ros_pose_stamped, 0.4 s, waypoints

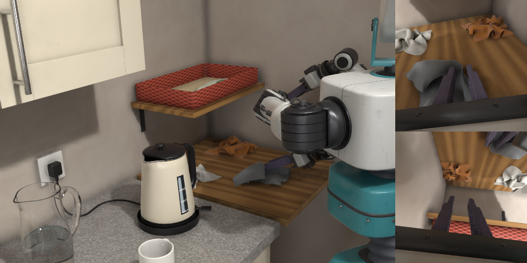R 610 -42 247, 67 41 -62, -51 86 0, 31. L 579 32 30, 74 48 -47, 54 -84 0, 26. Base. Camera -736 741 672, 90 -30 -33, -33 -94 -4
right_pose: {position: {x: 0.6096, y: -0.0416, z: 0.2470}, orientation: {x: -0.239, y: 0.867, z: 0.119, w: 0.422}}
right_gripper: {position: 0.0311}
left_pose: {position: {x: 0.5789, y: 0.0316, z: 0.0295}, orientation: {x: -0.821, y: -0.244, z: -0.495, w: 0.145}}
left_gripper: {position: 0.0258}
base: {forward: 0.0000, left: 0.0000, turn_left: 0.000}

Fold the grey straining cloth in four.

right_pose: {position: {x: 0.6094, y: -0.0416, z: 0.2472}, orientation: {x: -0.239, y: 0.866, z: 0.119, w: 0.422}}
left_pose: {position: {x: 0.5599, y: 0.0222, z: 0.0596}, orientation: {x: -0.834, y: -0.237, z: -0.480, w: 0.136}}
base: {forward: 0.0001, left: 0.0000, turn_left: 0.000}
